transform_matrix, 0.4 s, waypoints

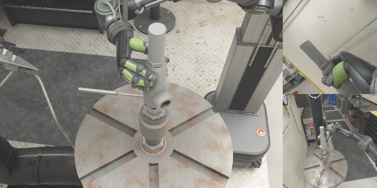R 517 -449 386, 33 94 -10, 94 -34 0, 43, tips 17 19 113, 25 79 114, 7 79 114, -11 81 112, -28 80 98. Camera 911 -417 868, -56 -9 -83, -14 99 -2
matrix: 0.036 0.942 0.334 0.517 0.093 -0.336 0.937 -0.449 0.995 -0.003 -0.099 0.386; gripper: 0.043; thumb: 0.017 0.019 0.113; index: 0.025 0.079 0.114; middle: 0.007 0.079 0.114; ring: -0.011 0.081 0.112; little: -0.028 0.080 0.098

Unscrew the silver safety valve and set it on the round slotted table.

matrix: 0.026 0.958 0.287 0.518 0.097 -0.288 0.953 -0.449 0.995 0.003 -0.100 0.388; gripper: 0.029; thumb: 0.019 0.036 0.109; index: 0.025 0.073 0.114; middle: 0.007 0.077 0.114; ring: -0.011 0.079 0.112; little: -0.029 0.083 0.098
